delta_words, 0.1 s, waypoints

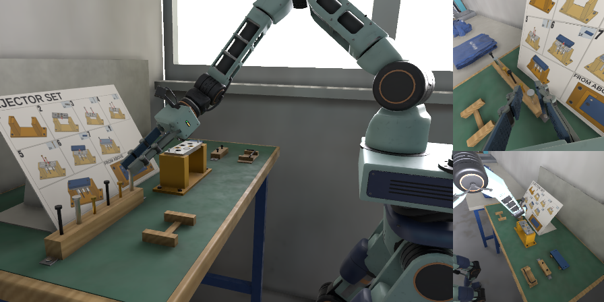R -216 241 767, -61 58 -54, -66 -1 75, 30. Base. Camera 346, 0 26 97, 100 -2 0

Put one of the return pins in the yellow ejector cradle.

R left 1 down 1 away 3 close 30 B500500500
